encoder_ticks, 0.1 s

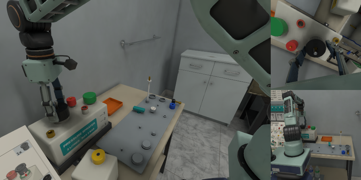R joints -25 47 -25 65 19 71 140, 638 134 949, 1 1 -100, -67 74 0, 73. Torso joints 314. Base. Camera 224 315 1232, 44 -76 -47, -86 -51 3
1760,2587,1767,2787,2269,2856,3638,73,314,0,0,2048

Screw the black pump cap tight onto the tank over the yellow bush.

1771,2589,1781,2781,2264,2861,3589,73,314,0,0,2048
